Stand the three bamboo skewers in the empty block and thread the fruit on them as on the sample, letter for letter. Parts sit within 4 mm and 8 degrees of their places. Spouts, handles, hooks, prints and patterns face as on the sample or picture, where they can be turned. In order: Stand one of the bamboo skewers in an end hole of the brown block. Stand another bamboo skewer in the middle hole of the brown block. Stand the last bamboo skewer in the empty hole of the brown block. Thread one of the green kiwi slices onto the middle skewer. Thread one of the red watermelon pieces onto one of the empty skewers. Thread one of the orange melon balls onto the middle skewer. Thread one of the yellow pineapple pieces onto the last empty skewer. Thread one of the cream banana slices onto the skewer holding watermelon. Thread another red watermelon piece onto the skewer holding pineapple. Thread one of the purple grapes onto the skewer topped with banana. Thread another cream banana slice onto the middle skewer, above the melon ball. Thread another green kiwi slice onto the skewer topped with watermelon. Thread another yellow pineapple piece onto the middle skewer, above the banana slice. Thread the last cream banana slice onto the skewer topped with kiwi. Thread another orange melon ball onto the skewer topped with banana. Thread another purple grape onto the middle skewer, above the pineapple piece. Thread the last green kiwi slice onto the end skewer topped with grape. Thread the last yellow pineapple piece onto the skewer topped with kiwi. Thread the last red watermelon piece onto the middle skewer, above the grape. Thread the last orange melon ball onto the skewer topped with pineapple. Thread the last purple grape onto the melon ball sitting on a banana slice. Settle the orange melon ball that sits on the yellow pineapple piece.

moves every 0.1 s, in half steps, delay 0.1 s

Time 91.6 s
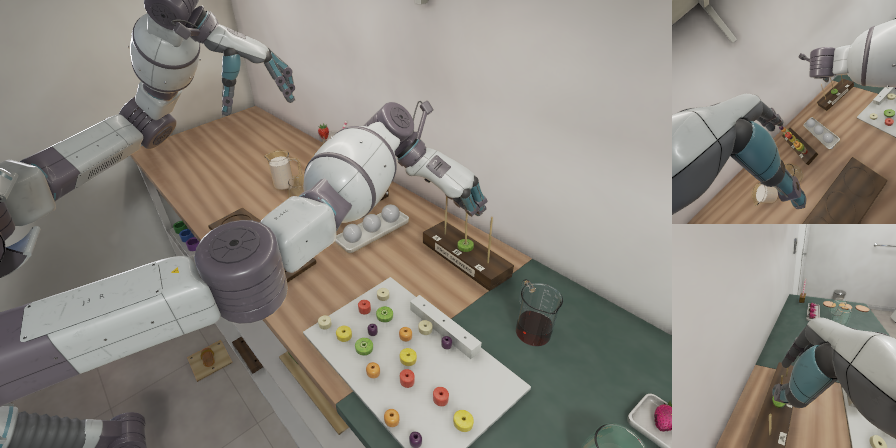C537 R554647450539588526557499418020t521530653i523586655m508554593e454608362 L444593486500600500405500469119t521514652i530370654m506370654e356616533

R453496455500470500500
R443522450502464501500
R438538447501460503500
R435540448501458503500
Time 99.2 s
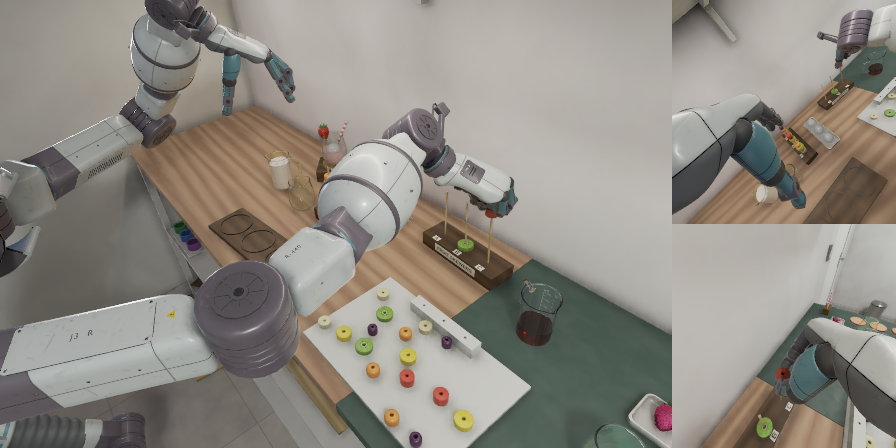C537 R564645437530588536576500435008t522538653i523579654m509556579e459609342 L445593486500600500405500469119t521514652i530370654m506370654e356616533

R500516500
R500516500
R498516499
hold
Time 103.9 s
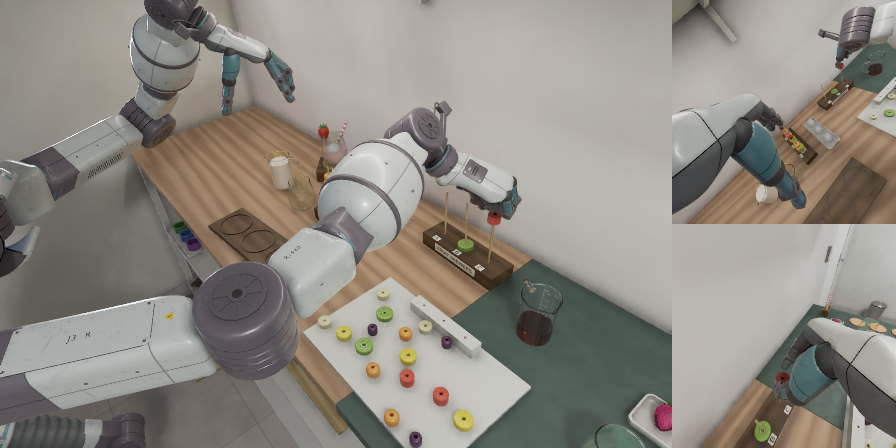C537 R565643435531588536576500435011t521536653i523579655m509555592e459608340 L445593486500600500405500469119t522514652i530370654m506370654e356616533

Rt499502500i500496500
R500502500t500502500
R500504500t500503499i501494498m500499499
R500510500t500499500i500499500m500500501
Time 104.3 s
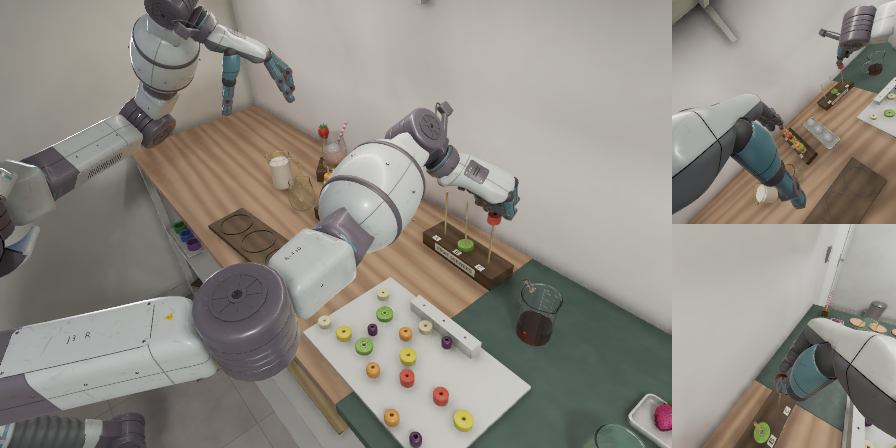C537 R565643434531588536576500435002t521542653i524573655m509555592e459608340 L445593486500600500405500469119t521514652i530370654m506370654e356616533

R500516500t500499500
R500520500t501508498i501493498m500500498
R501522498t501517495i503483494m500499496
R501524498t501517495
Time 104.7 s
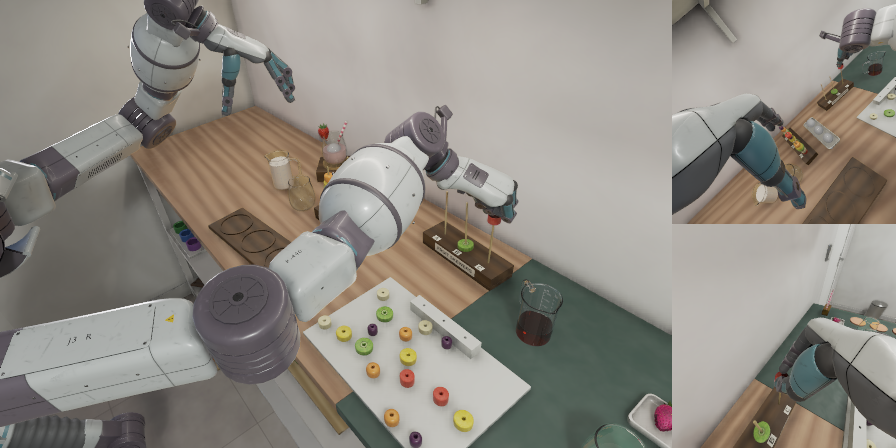C537 R565645434531588536576500434000t522544652i524571654m509555593e459609340 L444592486500600500405500469119t521514652i530370654m506370654e356616533

Rt500514495m500500496
Rt500512496i502488495m500500496
R505522503t499509497i501490496m500500496
Rt499508498i501492497m500500496
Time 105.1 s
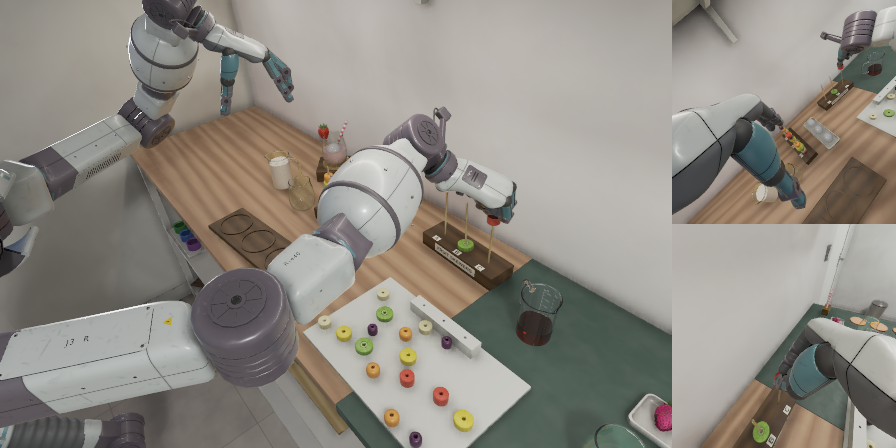C537 R565645434532588536576500434000t524546652i525569654m509554587e459610339 L444592485500600500405500469119t521514652i530370654m506370654e356616533

R504524502t499507498i501493498m500500496
R504528502m500500496
R504532502m500500496
R504534502t498506498i500494498m500501497
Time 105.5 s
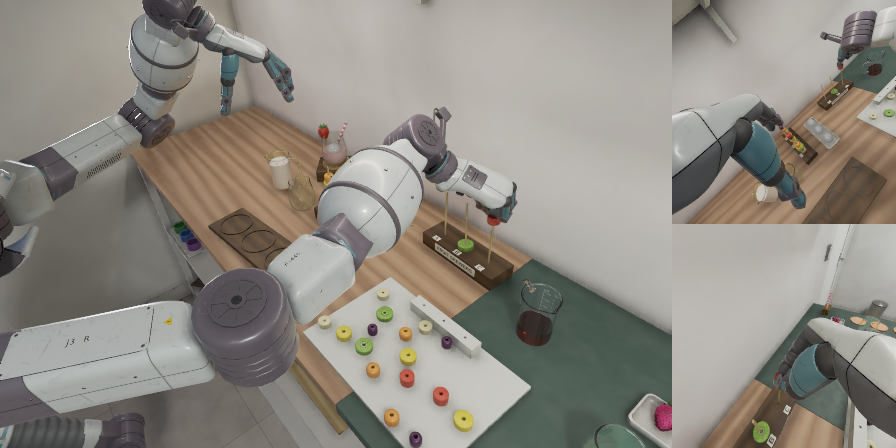C537 R565646434532588536576500434000t524545652i525569654m509554582e459610339 L444592485500600500405500469119t521514652i530370654m506370654e356616533

Rt498505498i500495498
R506528501i500496498m500501499
Rt498504499i500496499m500501499
R504524502t499507498i501494498
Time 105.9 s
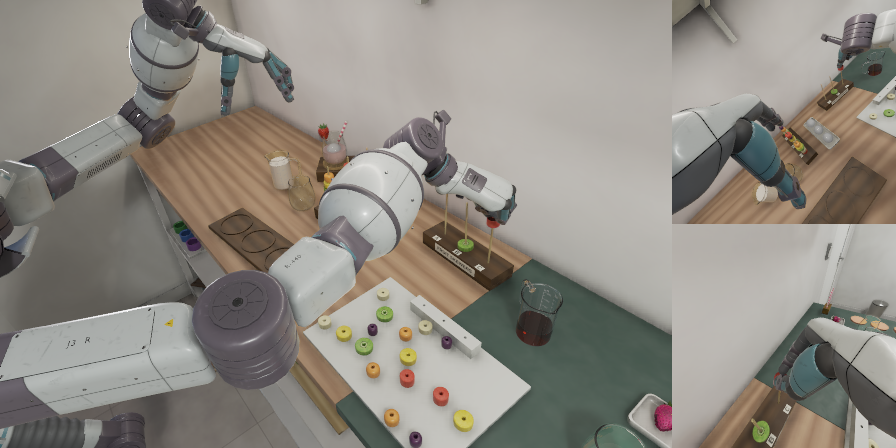C537 R565647434532588536576500434000t524545652i525569654m509555579e459611339 L444592485500600500405500469119t522514652i530370654m506370654e356616533

Rt499513496i502488496
R504532502
R504550505t498512496i501490496
R504574505t499511497
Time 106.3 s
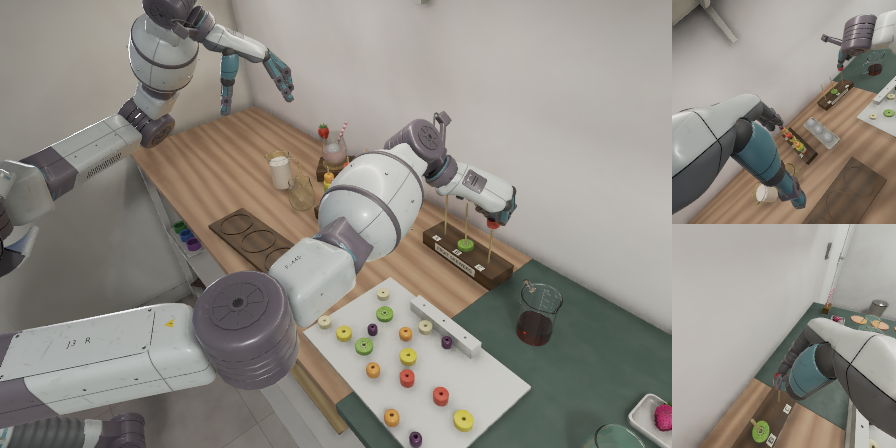C537 R565648434532588536576500434000t524545652i525568654m509556578e459611339 L444592485500600500405500469119t521514652i530370654m506370654e356616533

R505594507t499510497i501491497
R505608507i501492497
R505610507t498510497
R506606505t498509497
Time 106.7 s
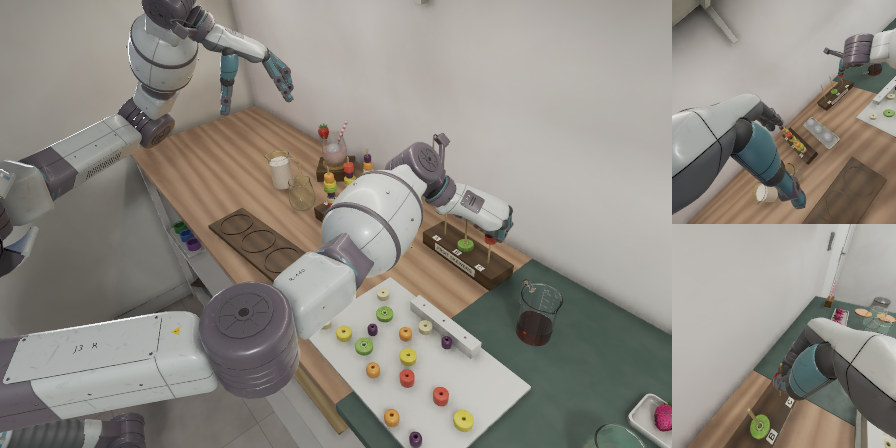C537 R565661435532588536576500435000t525544653i525568653m509556578e459617340 L444592485500600500405500469119t521514652i530370654m506370654e356616533

R504598505i501493498
R503584504
R503568504t498510497i501492497
R503550504
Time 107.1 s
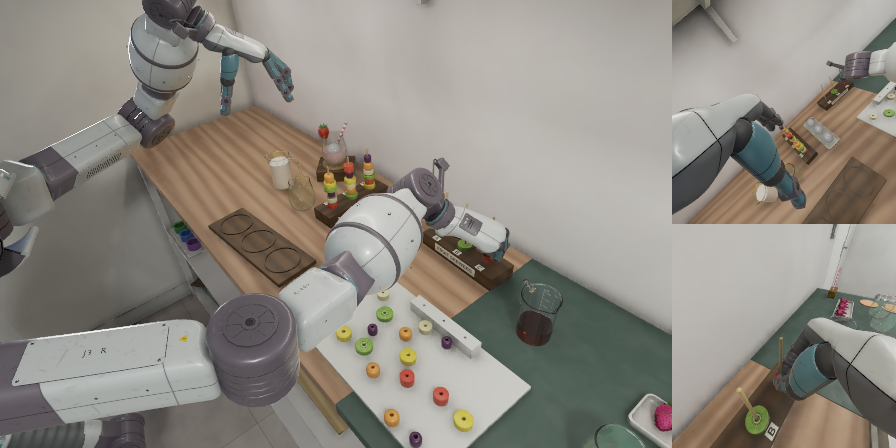C537 R565675435532588536576500434000t524545652i525568654m509556578e458623341 L444592485500600500405500469119t521514652i530370654m506370654e356616533

hold
hold
hold
R502520501i501491497
R502508501t497504498i500496498m500500502
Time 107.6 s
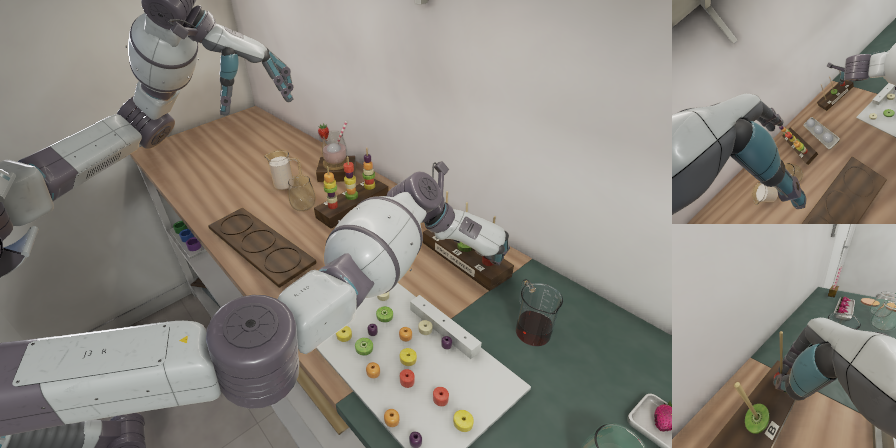C537 R565676435532587537576500435000t525545652i525569654m509556578e458624341 L444592485500600500405500469119t522514652i530370654m506370654e356616533

R504500502t497494500i499508500m500499506
R501492503t497487501i498515501m500497510
R499476502t498485502i498517502m500499511
R499454502t498487501i498510501
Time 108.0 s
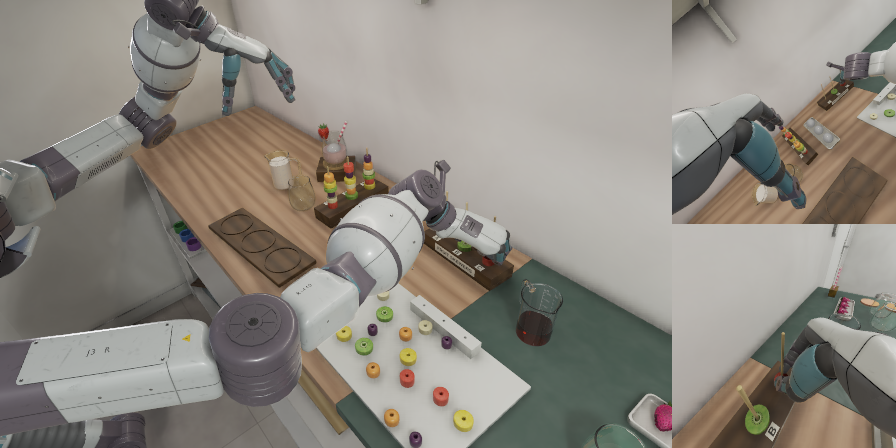C537 R566675435531588536576500435003t523541652i524575654m509554584e458624341 L445593486500600500405500469119t521514652i530370654m506370654e356616533

R500426500t499495500
R500404500t500499500m500500502
R498392499
R493396496
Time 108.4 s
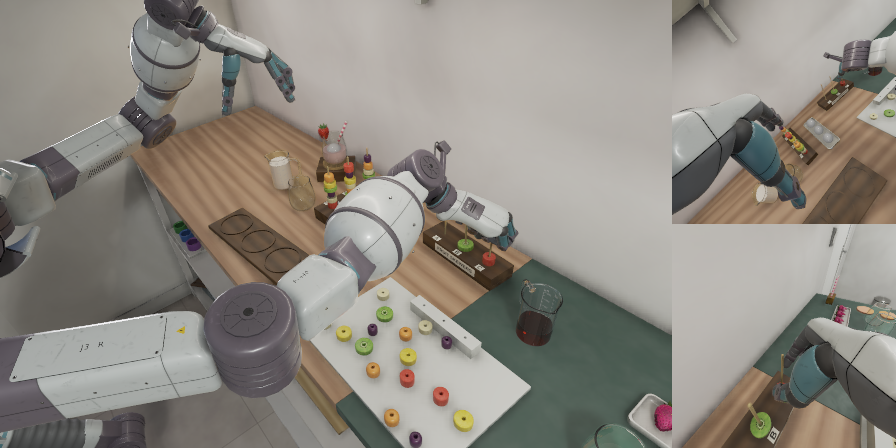C537 R566662436531588536576500434020t521530653i522585655m509554592e459617341 L445592486500600500405500469119t521514652i530370654m506370654e356616533

R468430479500506500500t500501500
R444472457500510500500
R426512443499512502500
R422536439499512502500
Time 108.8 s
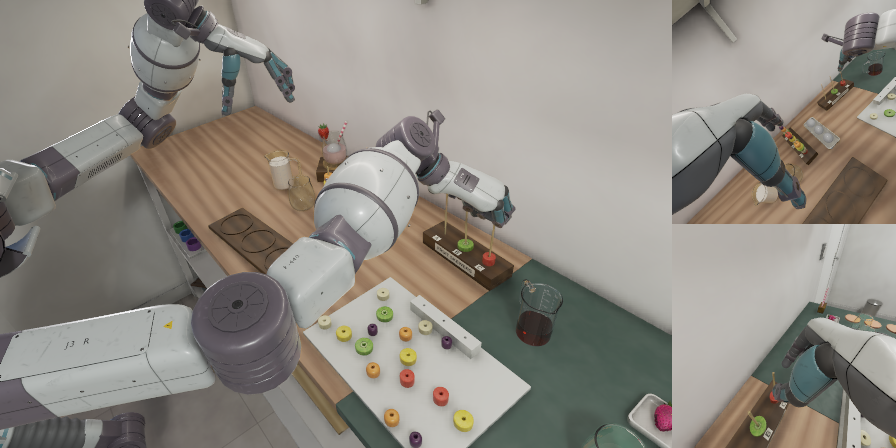C537 R559646432533588535573500432018t521531653i522585655m509554592e460609334 L444593486500600500405500469119t521514652i530370654m506370654e356616533

R418548441499512502500
R418550441499514502500
R415548442498514504500
R416550440498514504500e493534435
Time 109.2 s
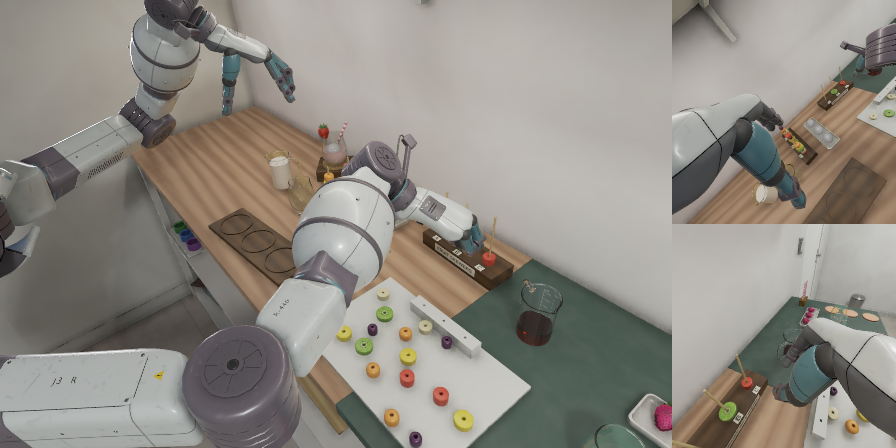C537 R543654419536588532567500426018t521531653i522585655m509554592e460614317 L445593486500600500405500469119t521514652i530370654m506370654e356616533

R416548440498512504500
R416550440498512504500e491516443
R418548441499514502500e491486443
R418548441499514502500e492470451
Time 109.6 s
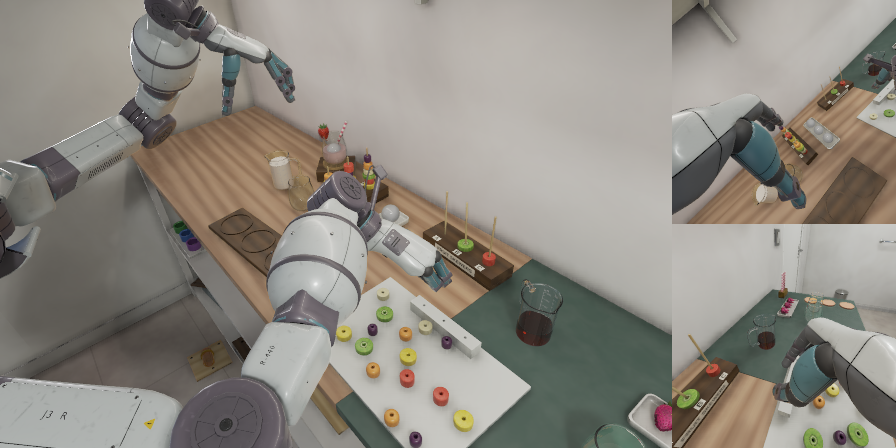C537 R526663407538588528560500420018t521531653i522585655m509554592e458619304 L445593486500600500405500469119t522514652i530370654m506370654e356616533

R418548441498514504500e492464455
R422544446498512504500e492470460
R440536455498510504500e493486474
R459526470498508504500e496488482
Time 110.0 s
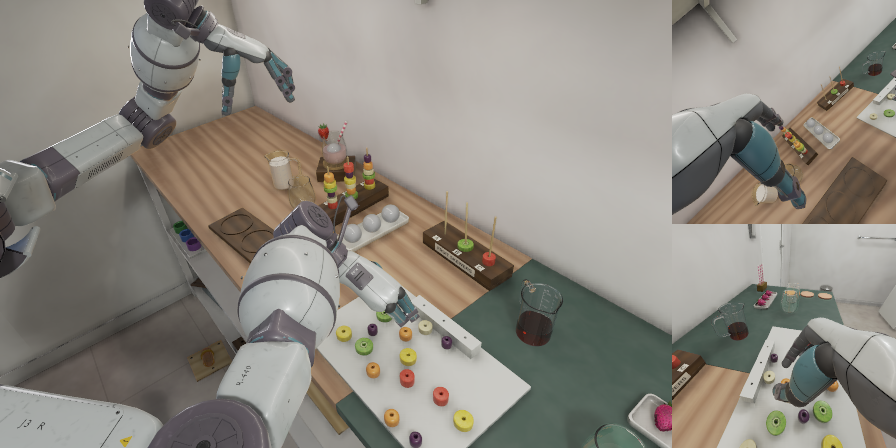C537 R510671395541588525552500415018t521531653i522585655m509554592e457613294 L444593486500600500405500469119t521514652i530370654m506370654e356616533

R481514485e498490495
Re500494500
hold
hold
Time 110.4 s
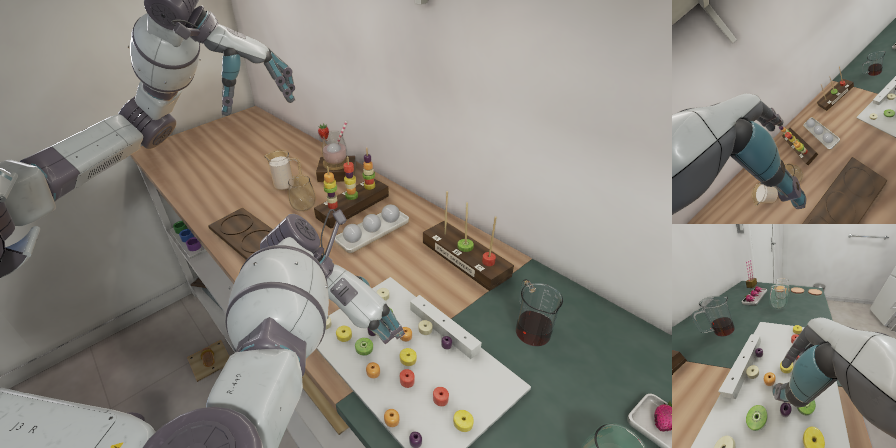C537 R505675391541588523549500413018t521531653i522585655m509554592e456611292 L445592486500600500405500469119t521514652i530370654m506370654e356616533

R518510505
R537522508
R540534510
R530538507500498500500
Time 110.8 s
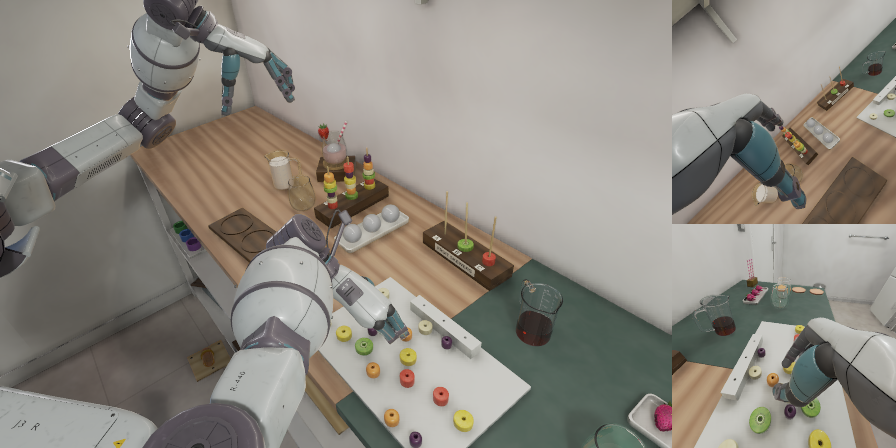C537 R508677392540589522549500413018t521531653i522585655m509554592e456612293 L444592486500600500405500469119t522514652i530370654m506370654e356616533

R516538504
R504534500
R498520499
R500508500
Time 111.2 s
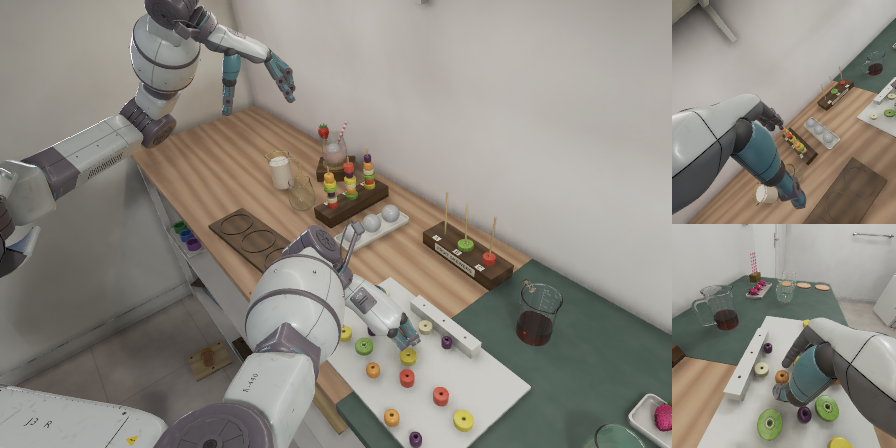C537 R512684393540589523550500413018t521531653i522585655m509554592e457616295 L445593486500600500405500469119t522514652i530370654m506370654e356616533

hold
R500500500
Rt500502500i500499500
Rt500505500i500496500
Rt500505500
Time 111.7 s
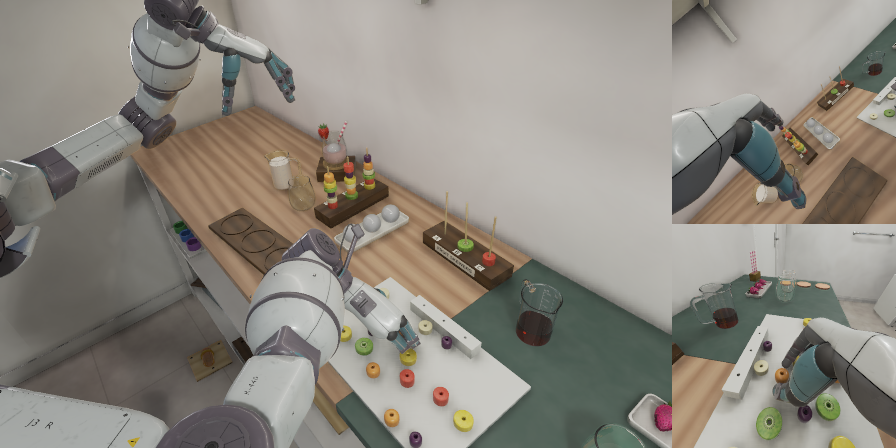C537 R512685393540589523550500413017t521532653i523585655m509554592e457616295 L445593486500600500405500469119t521514652i530370654m506370654e356616533

Rt500505500i500495500
Rt500505500i500495500
Ri501495500
Rt501505499i501495499
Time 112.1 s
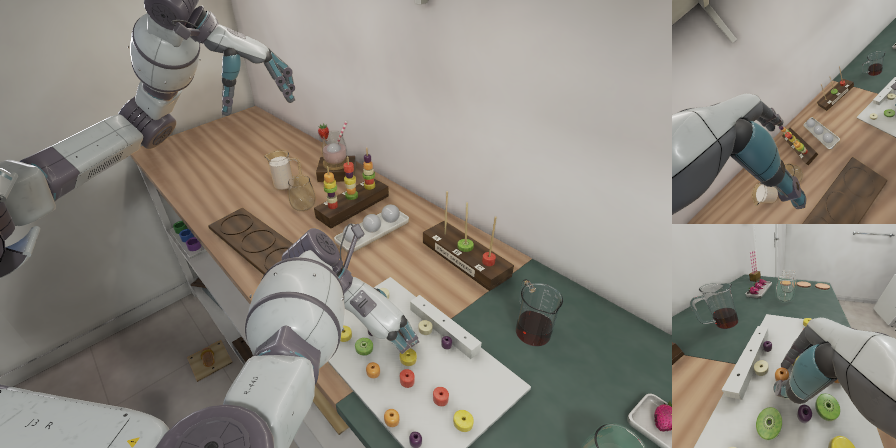C537 R512685393540589523550500413010t521537654i523581655m509554592e457616295 L445593486500600500405500469119t522514652i530370654m506370654e356616533

Rt501514496i502486496m500500497
Rt502523492i503478492m500499496
Rt503525491i504476491
Rt503525491i504475491m500500496
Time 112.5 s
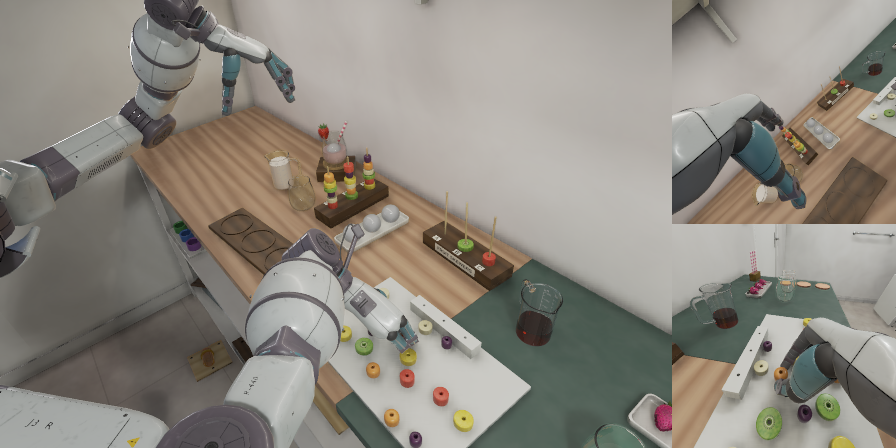C537 R512685393540589523550500413006t521539653i523578654m509553589e457616295 L445593486500600500405500469119t521514652i530370654m506370654e356616533

Rm500500496
Rm500500496
Rm500500496
R500496500
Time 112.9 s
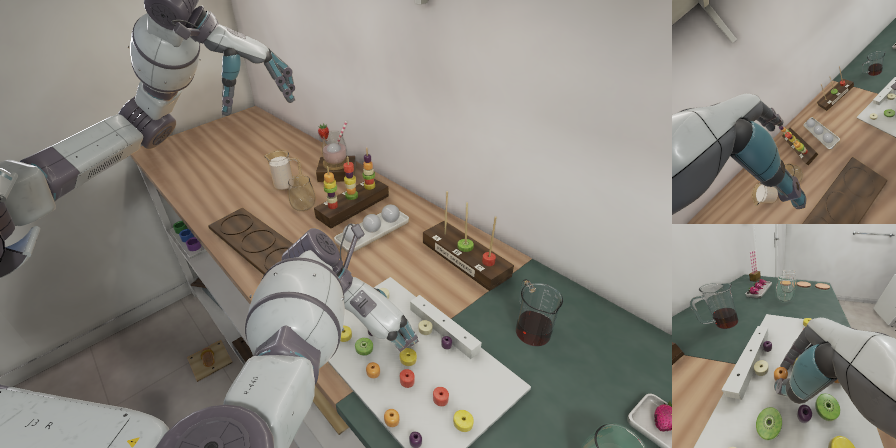C537 R512685393540589523550500413006t521539653i523578654m509553585e457616295 L445593486500600500405500469119t521514652i530370654m506370654e356616533

R503480504m500500496
R508458511
R524440533
R539434554500498500500m500501498
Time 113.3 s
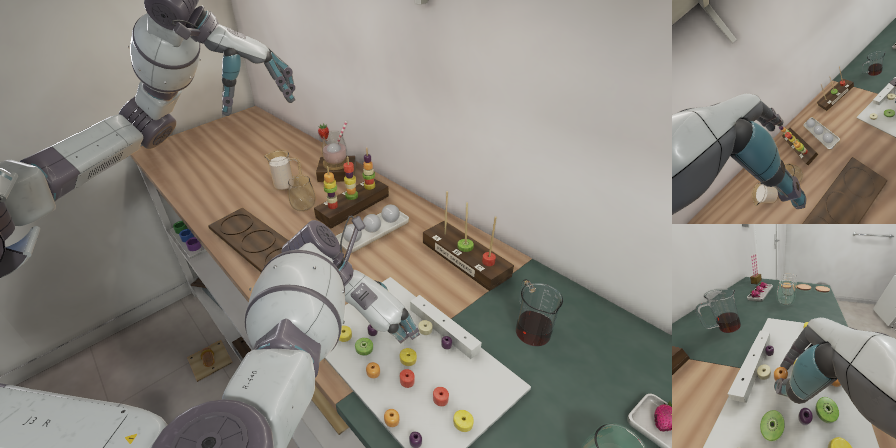C537 R513680394540589523550500413006t521539653i523578654m509554581e457614295 L445593486500600500405500469119t521514652i530370654m506370654e356616533

R550436572
R557442580500498500500
R558444583500498500500m500501499
R559444581
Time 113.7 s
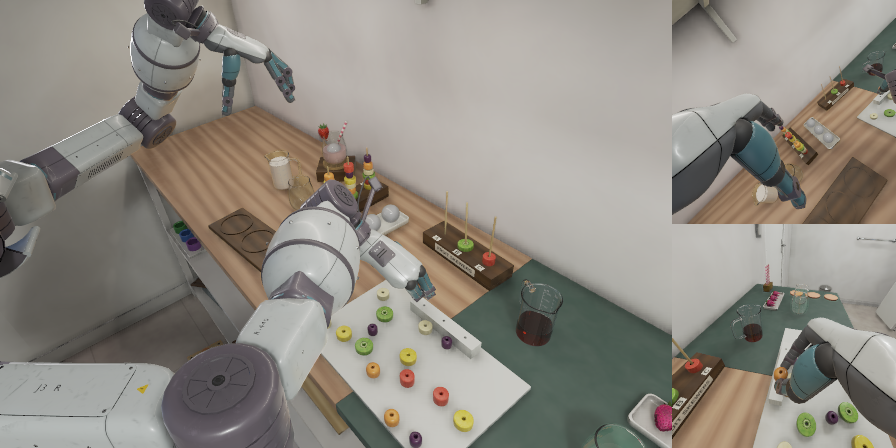C537 R524667409539589523551500414007t521539653i523578654m509555579e459609308 L445593486500600500405500469119t522514652i530370654m506370654e356616533

R557444580501498498500
R557446580501496498500
R559444581
R559444581
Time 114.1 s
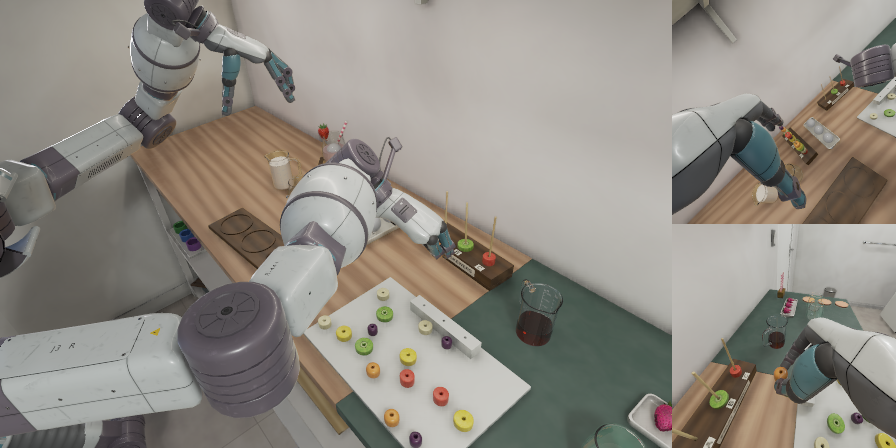C537 R536656425538589524553500415007t521539653i523578654m509555578e460604327 L445593486500600500405500469119t521514652i530370654m506370654e356616533

R557446580499498497500
R555448576
R543460561502498496500
R529472540502498496500
